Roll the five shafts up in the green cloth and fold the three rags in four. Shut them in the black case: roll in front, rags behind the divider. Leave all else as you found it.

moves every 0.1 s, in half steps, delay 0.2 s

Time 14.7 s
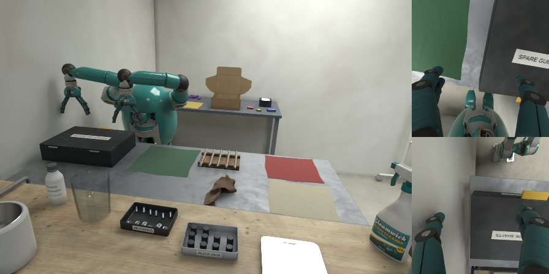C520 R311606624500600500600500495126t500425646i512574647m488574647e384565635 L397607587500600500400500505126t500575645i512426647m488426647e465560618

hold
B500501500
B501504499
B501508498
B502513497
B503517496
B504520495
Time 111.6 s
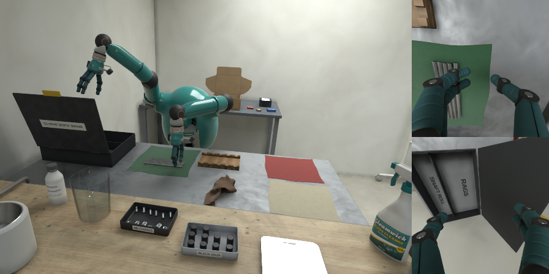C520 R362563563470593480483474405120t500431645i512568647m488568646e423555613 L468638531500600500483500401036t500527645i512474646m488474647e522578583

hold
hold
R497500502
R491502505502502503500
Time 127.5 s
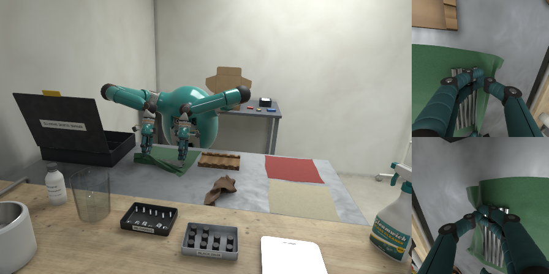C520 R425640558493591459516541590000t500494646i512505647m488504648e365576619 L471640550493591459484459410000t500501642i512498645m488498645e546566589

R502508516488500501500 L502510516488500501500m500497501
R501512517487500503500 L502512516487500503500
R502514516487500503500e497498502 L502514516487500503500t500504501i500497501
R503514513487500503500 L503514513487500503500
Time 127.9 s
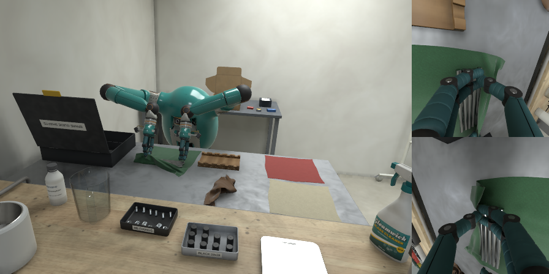C520 R425641561491587452515549586000t500494646i512505647m488504648e364576620 L472642553492587451485451414000t500501642i512498645m488498645e547566590

R503510510488500501500 L501512512488500501500t500505501m500496501
R501508507493500501500
R500502503 L500502503i500496502
R500500500 Lm500495502
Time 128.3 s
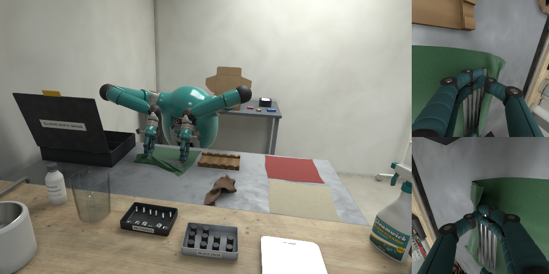C520 R426644564490582444514557581000t500494646i512505647m488504648e363577620 L472645556490582444486443419000t500502641i512498645m488498645e547567589

Lt500505502
hold
hold
hold
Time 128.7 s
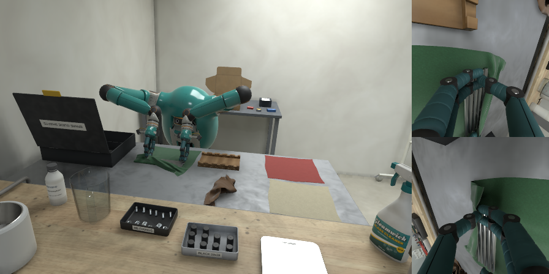C520 R426644564490582443514557581000t500494646i512505647m488504648e363577620 L472645556490582444486443419000t500503641i512496646m488498645e547567589

Lt500496498i500503498m500503499
Lt500489495i500509495m500509496
Lt500486494i500511495m500511495
Lt500490496i500509496m500509496
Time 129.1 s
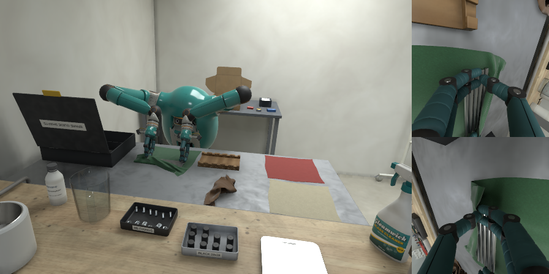C520 R426644564490582444514557581000t500494646i512505647m488504648e363577620 L472645556490582444486443419000t500505642i512495646m488495646e547567589

Lt500498500i500503499m500503499
Lt500503502i500499501m500499501
L500498500
L498490491509500498500
L492480481520500497500t500501500
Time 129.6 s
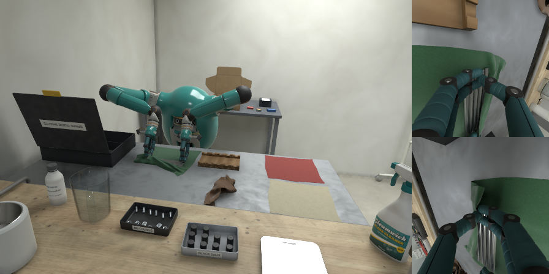C520 R426644564490582443514557581000t500494646i512505647m488504648e363577620 L472645556490582444486443419000t500504643i512496646m488496647e547567589

L486474473528500496500
L485474468532500495500
L485482468533500494500
L485492468533500494500i500501499
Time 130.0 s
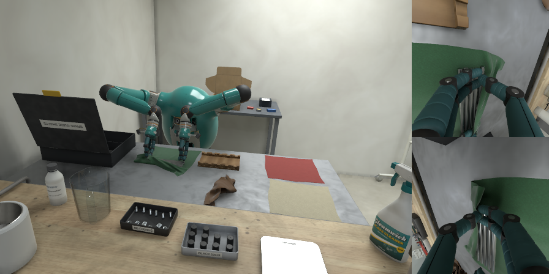C520 R426644564490582443514557581000t500494646i512505647m488504648e363577620 L470641552493590457484456411000t500505643i512495647m488495647e545565589

L487498467533500494500t500500501m500501499
L487500467533500494500
L487500467533500494500t500499501i500501500
L487502467532500495500t500499500
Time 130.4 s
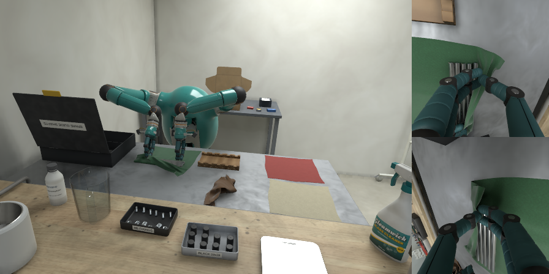C520 R426644564490582444514557581000t500494646i512505647m488504648e363577620 L468639545497598481483481403000t500505643i512496646m488496647e536570586

L488502471528500496500m500502500
L490502477525500496500i500502499
L493500485515500496500m500502499
hold
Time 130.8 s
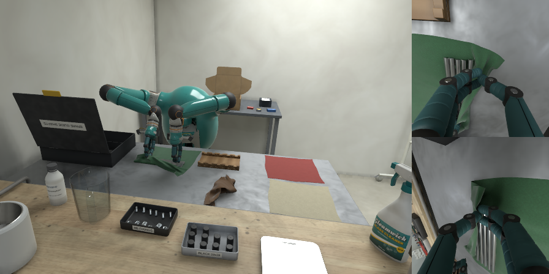C520 R426644564490582444514557581000t500494646i512505647m488504648e363577620 L465639540501600504483504402000t500504643i512495647m488495647e522577583

Li500502499m500502499
hold
hold
hold
